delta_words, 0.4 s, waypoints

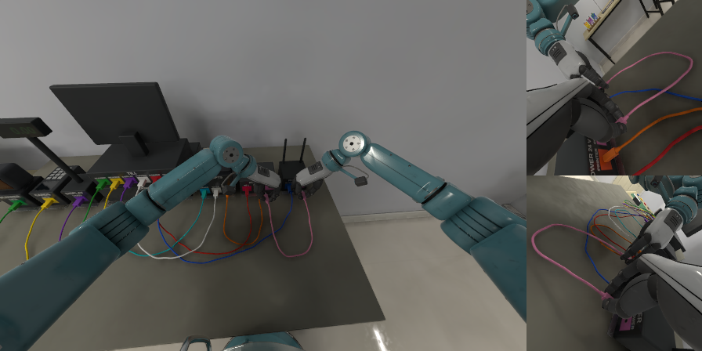R 137 468 365, -1 100 3, -100 0 -6, 6, tips 15 35 124, 22 56 125, 4 57 125. L 13 462 350, -1 100 4, -99 0 -12, 6, tips 16 -36 124, 21 -57 125, 4 -56 125. Base. Head 0 46. Camera 519, 0 72 70, 100 0 0

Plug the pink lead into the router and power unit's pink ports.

R right 1 down 12 away 24 ccw 1 close 6t502518494i499489496m500493497 L right 12 down 17 away 30 cw 2 close 6t502483494i499510496m500507497 B500500500 E500500
